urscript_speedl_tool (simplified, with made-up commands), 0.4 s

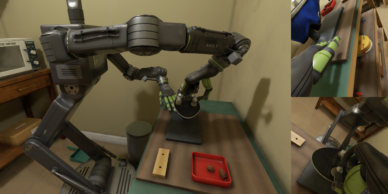R 175 238 532, 0 100 0, -97 0 25, 5, tips 18 32 106, 18 60 108, 6 44 65, -10 42 58, -22 41 52. L 106 404 805, 5 99 -15, -26 16 95, 29, tips 56 -104 74, 26 -140 101, 4 -154 102, -18 -145 97, -40 -123 85. Base. Camera 400, -1 38 93, 100 2 0

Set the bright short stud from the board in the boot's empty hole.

right: speedl(in_tool([-0.001, 0.000, 0.011, 0.00, 0.00, 0.00]), a=5)
right: rq_move(255)
right: set_thumb([0.000, 0.000, 0.000])
right: set_index([0.000, 0.000, 0.000])
right: set_middle([0.000, 0.000, 0.000])
right: set_ring([0.000, 0.000, 0.000])
right: set_little([0.000, 0.000, 0.000])
left: speedl(in_tool([0.000, 0.000, 0.000, 0.00, 0.00, 0.00]), a=5)
left: rq_move(220)
left: set_thumb([0.000, 0.000, 0.000])
left: set_index([0.000, 0.000, 0.000])
left: set_middle([0.000, 0.000, 0.000])
left: set_ring([0.000, 0.000, 0.000])
left: set_little([0.000, 0.000, 0.000])
set_base([0.000, 0.000, 0.000])
